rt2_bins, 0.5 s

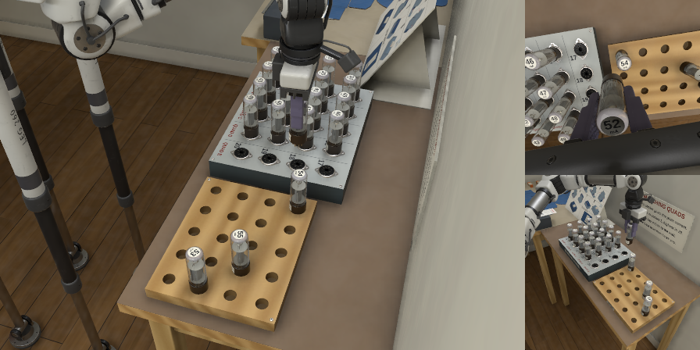R 705 -93 230, 1 0 -100, 6 -100 0, 29. Base. Camera 879 -885 861, -21 69 -69, 96 28 -1

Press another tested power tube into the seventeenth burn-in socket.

0 159 176 85 128 128 116 205 128 128 128
